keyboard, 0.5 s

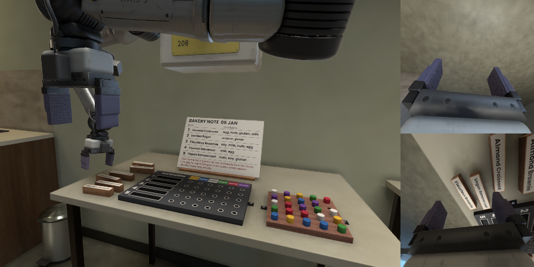R -415 276 836, -9 99 -10, 52 13 84, 94. L -192 37 347, 0 100 0, 94 0 -35, 94. Camera 372, 0 16 99, 100 -2 0

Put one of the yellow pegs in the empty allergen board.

R> d4 r10 w65 i5 q7 l4
